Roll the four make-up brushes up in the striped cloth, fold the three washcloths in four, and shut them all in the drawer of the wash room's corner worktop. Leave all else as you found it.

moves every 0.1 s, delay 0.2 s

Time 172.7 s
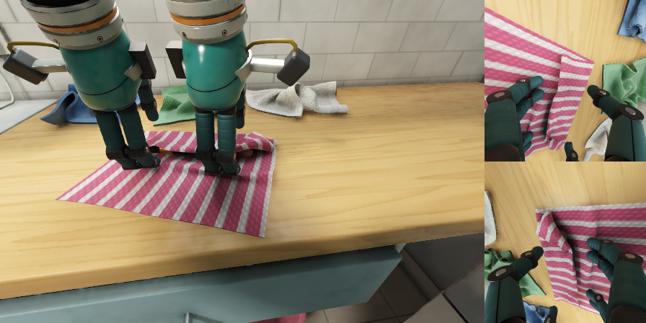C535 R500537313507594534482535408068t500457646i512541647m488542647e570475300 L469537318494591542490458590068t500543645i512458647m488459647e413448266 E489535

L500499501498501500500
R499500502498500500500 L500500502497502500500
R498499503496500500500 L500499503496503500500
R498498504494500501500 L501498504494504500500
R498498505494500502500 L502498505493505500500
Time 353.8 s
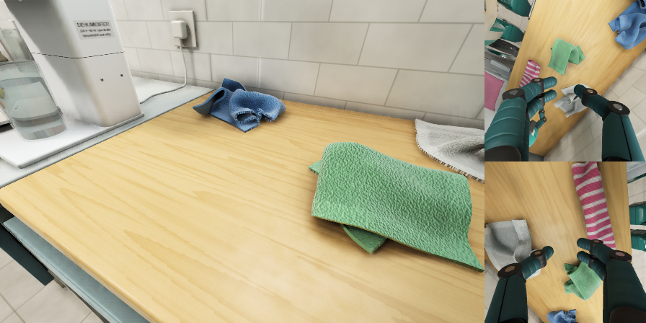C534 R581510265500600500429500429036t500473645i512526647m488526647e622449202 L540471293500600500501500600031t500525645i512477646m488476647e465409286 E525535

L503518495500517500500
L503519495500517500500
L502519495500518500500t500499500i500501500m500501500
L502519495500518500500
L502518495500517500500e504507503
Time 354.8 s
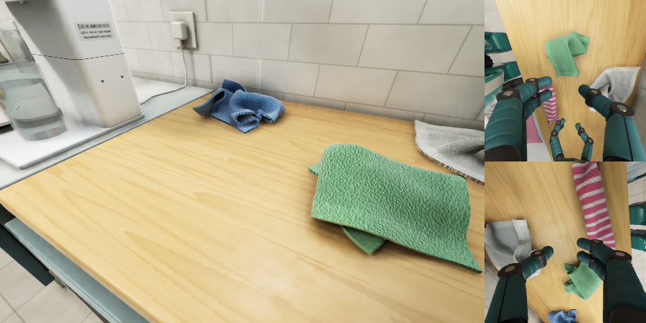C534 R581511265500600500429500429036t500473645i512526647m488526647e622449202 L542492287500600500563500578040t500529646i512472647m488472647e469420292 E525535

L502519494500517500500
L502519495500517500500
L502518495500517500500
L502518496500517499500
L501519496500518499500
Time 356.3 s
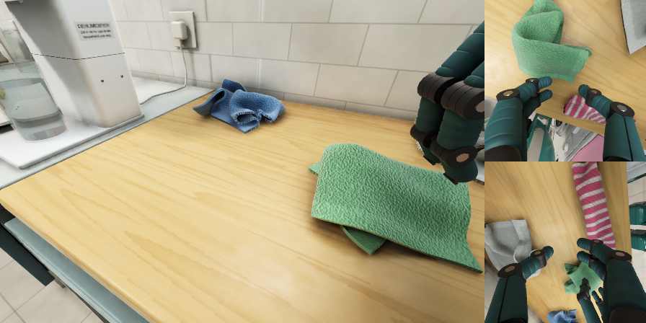C534 R581511265500600500429500429036t500473645i512526647m488526647e622449202 L545523279500600500599500489040t500529646i512472647m488472647e477440299 E525535

L501507498500507500500
L500504499500503500500
L500501500
hold
hold
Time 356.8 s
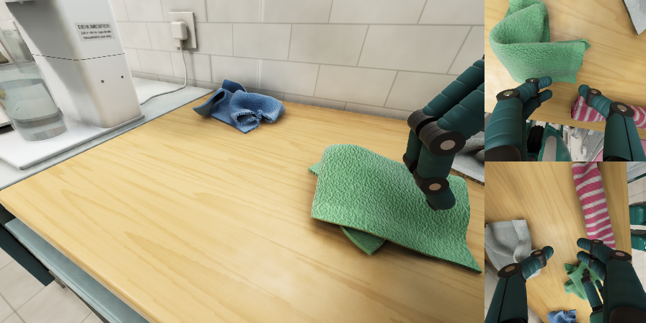C534 R581511265500600500429500429036t500473645i512526647m488526647e622449202 L545528278500600500596500471040t500529646i512472647m488472647e479443299 E525535

L500501500t500498500i500501500m500502500
L500503500500501500500t500493499i500505499m500506499
L500507500501502500500t500496499i500503499m500503499
L500511501501503501500t500501500i500501500m500499500
L499515501500503502500i500499501
L499517501500504502500t500502501
L499516500501504502500m500499500
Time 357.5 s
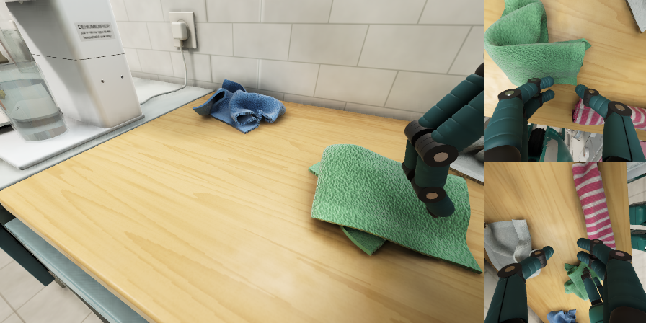C534 R581511265500600500429500429036t500473645i512526647m488526647e622449202 L545531278499600501595501469033t500525645i512475646m488475646e480445299 E525535

L500515500501503502500
L500513500
L499510500
L500507501
L500505500
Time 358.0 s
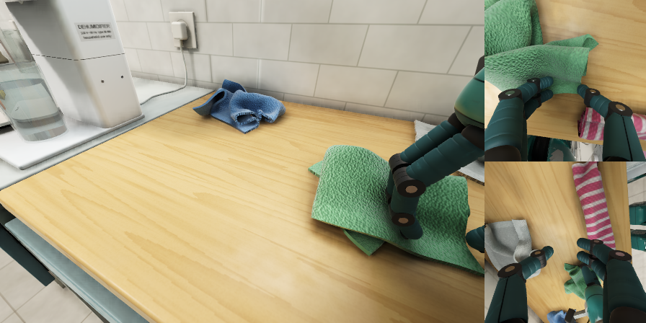C534 R581511265500600500429500429036t500473645i512526647m488526647e622449202 L545540278496600501593505464037t500527646i512474647m488473647e483450298 E525535

L500504500
R500500500 L500504500
hold
hold
L499504500t500491500i500508501m500508500
L498504501t500487500i500511501m500512500
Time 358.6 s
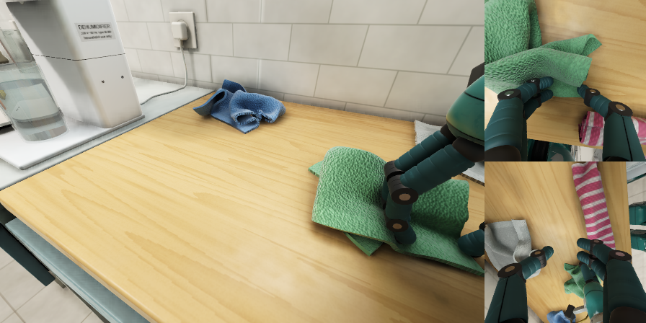C534 R581511265500600500429500429036t500473645i512526647m488526647e622449202 L545541278495600502593505464037t500527646i512474646m488473647e483451298 E525535

L498503501t500488500i500508501m500512500
L498504501t500494500i500497500m500505500
L498504501t500497500m500505500
L498504501t500494498i500506499m500504499
L497504501t500488495i500511499m500508497
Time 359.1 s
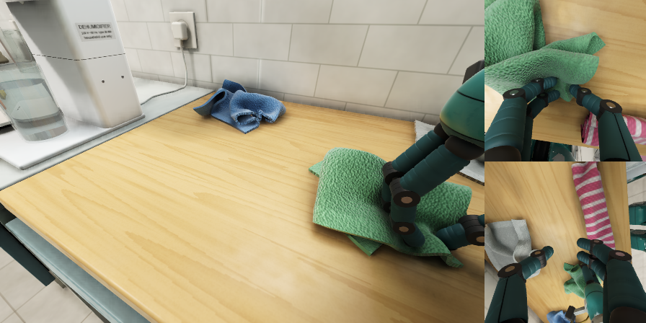C534 R581511265500600500429500429036t500473645i512526647m488526647e622449202 L544541279495600502593505464016t500515646i512480646m488484647e483451299 E525535

L497503501t500485492i500514497m500511495
L498503501t500488494i500512497
L498504500m500508497
L498502501m500508497
L498502501
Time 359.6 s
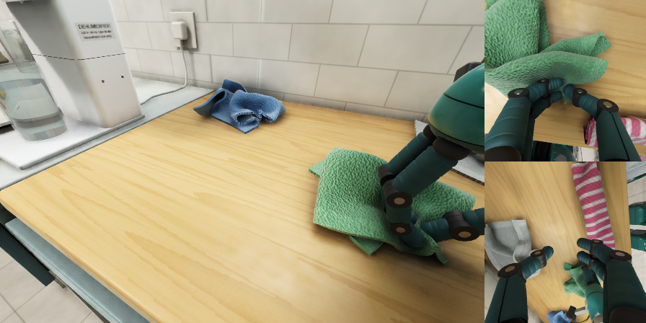C534 R581511265500600500429500429036t500473645i512526647m488526647e622449202 L542542279495600502593505464000t500506642i512489644m488490645e481451299 E525535

hold
Li500505499
Lt500491496
hold
Lt500492497i500504500m500507498
Lt500493497m500506498
Li500503499
Lt500493497i500503499
Lm500506498
hold
Lt500494498i500503500
Rt500498500i500502500m500502500
L498502500
L498501501
R499500500 L498497501t500493497
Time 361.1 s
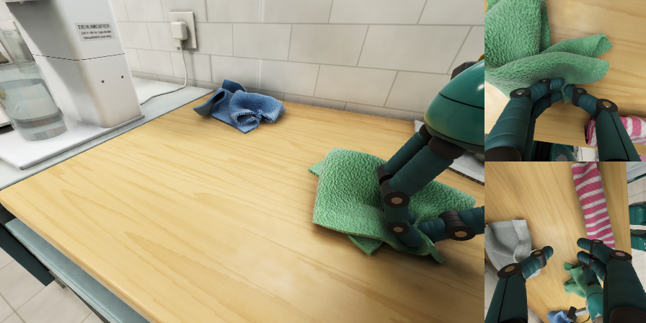C534 R581511265500600500429500429037t500472645i512526647m488527647e622449202 L542542280496600502593505464000t500507644i512490644m488490645e481450300 E525535

L498493501
R498500500 L498489501
L497485501i500504499
R498500500 L494483502
R498500500 L491483504500500499500m500507498
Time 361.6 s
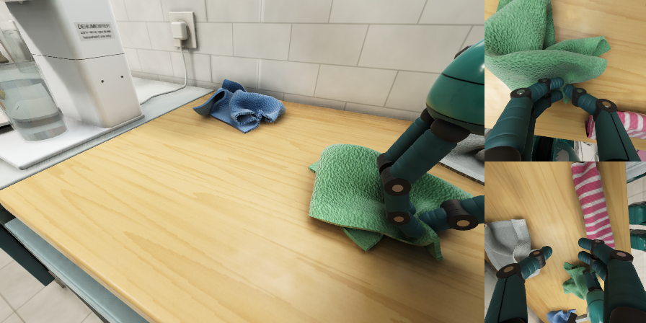C534 R580511265500600500429500429039t500471645i512528647m488528647e622449202 L541538280496600502593505464000t500506643i512490645m488490645e479449300 E525535

R498500501 L487483505
R498500501 L485482506499499499500
R498501500 L484482506t500493497
R498501500 L482482506500499499500
R498500500 L482482507500499499500
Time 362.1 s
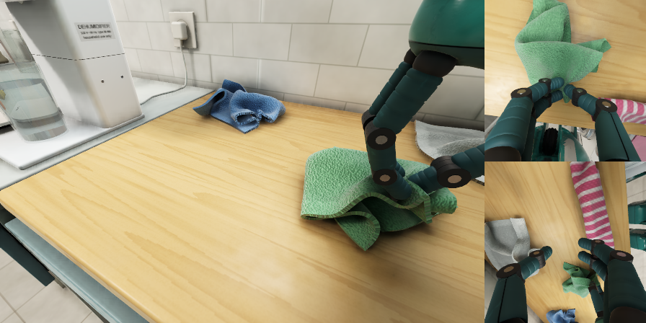C534 R579511265500600500429500429039t500471645i512528647m488528647e622449203 L534528282498600501593503464000t500506644i512490645m488490646e471442303 E525535

R497500500 L482482507499499499500e477486503
R496501501 L481484507499499499500
R495502502 L481486507499499499500
R491503503500499500500 L480490508499499498500
R488504504 L478495509498498497500
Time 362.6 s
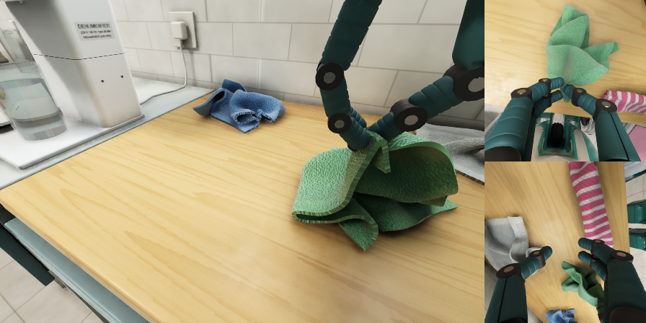C534 R578511265500600500429500429039t500471645i512528647m488528647e622449204 L524518286500600500594500466000t500506644i512490645m488490646e458435305 E525535

R485505506 L475500509498498497500
R483506507500499500500e495500515 L475502509498498496500
R483507507 L475503510497498496500
R483506507 L475503510497498496500
R483506507 L475504509498498496500
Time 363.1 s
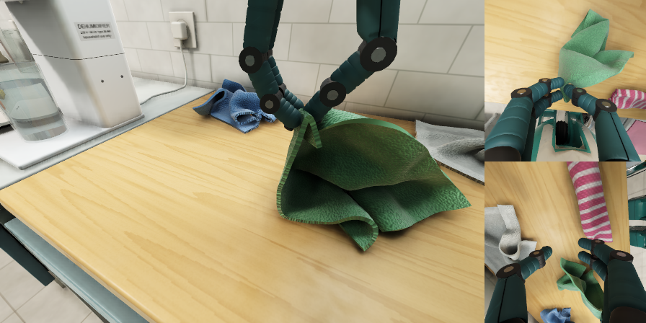C534 R570513268500600500431500428039t500471645i512528647m488528647e620450210 L511517291507600497595493469000t500506644i512490645m488490646e440434307 E525535

R484506507500499500500 L475503510498498496500t500492497
R484506507 L476503510498498496500e465504495
R484506506500499501500 L476503509498498496500i500504498m500507497e467503493
R487505505 L479503507498499497500i500505498m500508497e472503493
R490504504 L484503506498499498500t500492496
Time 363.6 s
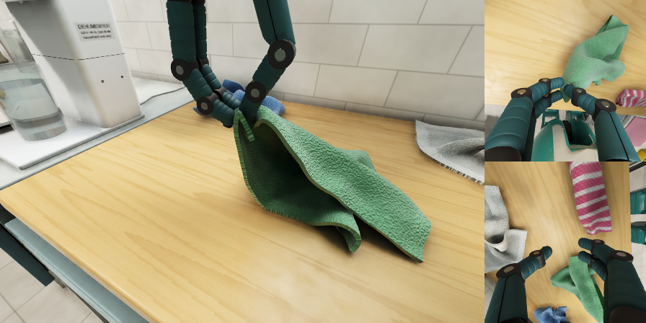C534 R561517271500600500431500427039t500471645i512528647m488528647e616452220 L498518296515599493595484473000t500506644i512490645m488490646e420437306 E525535

R494502502 L491501504499499498500
R498501501 L495501502
L498500501
R500500500
hold
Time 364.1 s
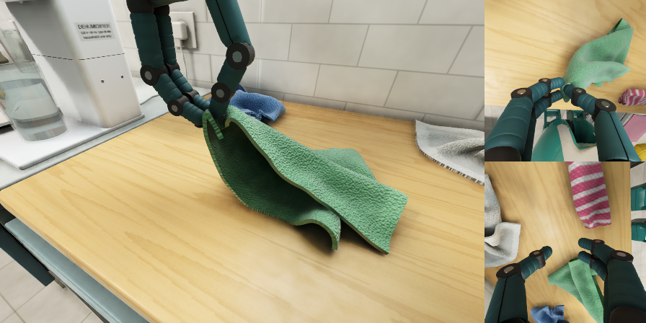C534 R557518273500600500432499427039t500471645i512528647m488528647e614454224 L492520298519598491595480475000t500506644i512490645m488490646e410439303 E525535

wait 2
R498501500501499500500i500499500m500499500
R496502501502499500500t500504499i500496499m500496499
R491504501505498500500t500501500i500499500m500499500
R486506501508496500500t500505499i500496499m500496499
R481508502510495500500t500500501i500501500m500501500
R477510503512494500500
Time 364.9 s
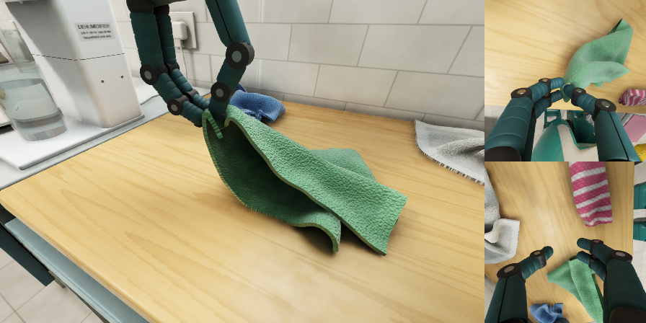C534 R555519273500600504433502426035t500473645i512526646m488526647e614454224 L492519298519598491595480475000t500506644i512490645m488490646e410439303 E525535

R475511503514493500500m500501500
R474511503514493500500t500499500
R475511503514494500500
R476512503513494500500
R479512502511495500500
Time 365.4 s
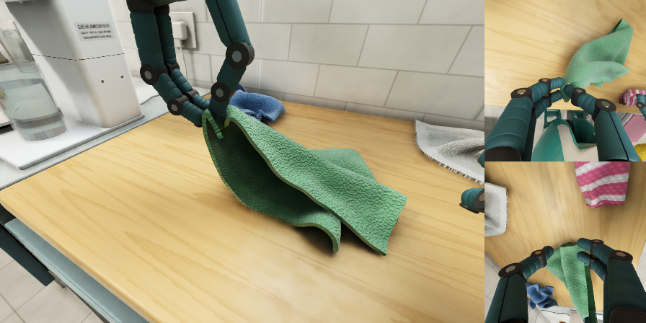C534 R543524275498596526442520421036t500473646i512526646m488526646e612458228 L492519298519598491595480475000t500506644i512490645m488490646e410439303 E525535

R482511503509496501500
R487511503505497501500e494509508
R491511503503499500500
R494511503
R495511502500500500500
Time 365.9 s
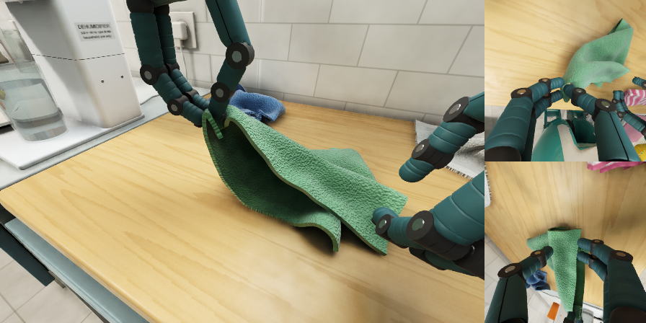C534 R532530277494590543449534421036t500473646i512526646m488526646e608466235 L492519298519598491595480475000t500506644i512490645m488490646e410439303 E525535

R496511502
R496511503
R497509503
R497507502
R498504501
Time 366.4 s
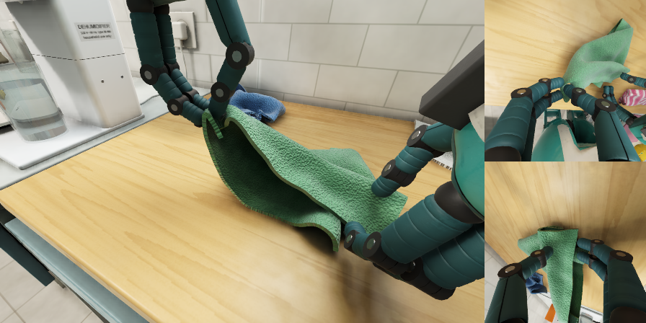C534 R529536278494590544449535421036t500473646i512526646m488526646e605470238 L492519298519598491595480475000t500506644i512490645m488490646e410439303 E525535

R499502500
R500501500
hold
hold
R501500501t500505500i500496500m500496500
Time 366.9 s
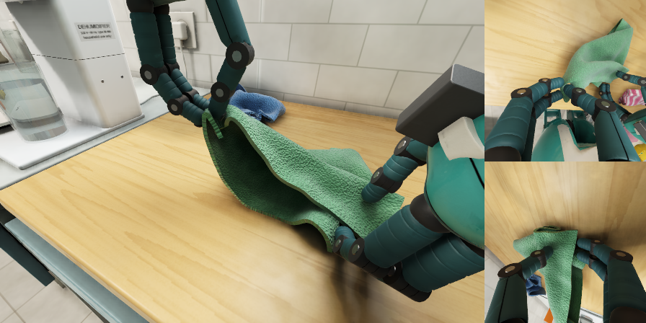C534 R528539279494589544449535421036t500473646i512526646m488526646e604472239 L492519298519598491595480475000t500506644i512490645m488490646e410439303 E525535

R501501503
R501501504t500505500i500495500m500496500
R501501503t500505500i500496500m500496500
R501501503t500505500i500496500m500496500
R502501503t500505500i500496500m500496500
R502500503t500505500i500496500m500496500
